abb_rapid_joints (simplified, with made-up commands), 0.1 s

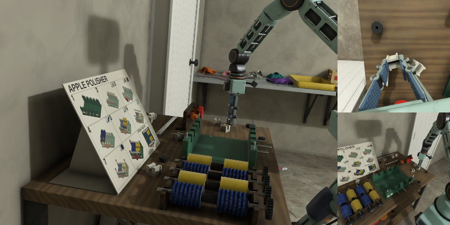R joints 26 44 -16 95 16 43 -67, 451 -323 45, 0 0 -100, -31 95 0, 28. Torso joints 366. Base. Camera 422 1154 400, 21 -95 -23, -97 -23 7
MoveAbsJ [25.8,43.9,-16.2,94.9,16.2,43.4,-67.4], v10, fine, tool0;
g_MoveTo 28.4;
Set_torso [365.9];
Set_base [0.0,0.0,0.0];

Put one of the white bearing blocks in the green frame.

MoveAbsJ [24.1,38.7,-17.3,96.2,14.6,47.3,-72.2], v300, fine, tool0;
g_MoveTo 20.3;
Set_torso [365.0];
